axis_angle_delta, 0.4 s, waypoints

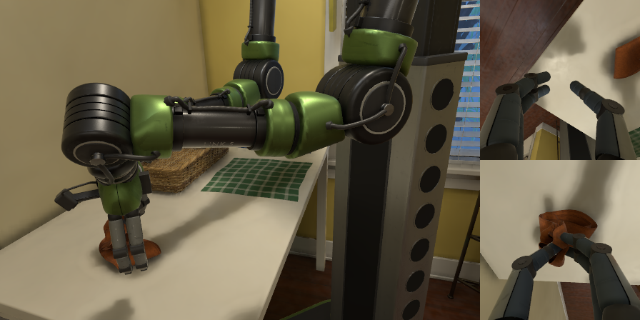R 503 -125 874, 10 -12 -99, -66 74 -15, 0, tips 0 -4 145, 12 9 146, -12 10 146. L 507 93 913, 1 0 -100, -14 -99 0, 30, tips 0 24 145, 12 -23 147, -12 -23 147. Base. Camera 512 564 1220, -36 -87 -35, -91 41 -7

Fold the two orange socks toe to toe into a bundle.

right position: -4.2 4.4 -4.8; rotation: -0.74 -0.64 -0.18 13.0; thumb: 0.0 2.7 -1.8; index: 0.0 -2.2 -1.1; middle: 0.0 -2.2 -1.1
left position: 0.0 0.0 0.0; gripper: 3.0; thumb: 0.0 0.0 0.0; index: 0.0 0.0 0.0; middle: 0.0 -0.1 0.0
base: 0.0 0.0 0.0
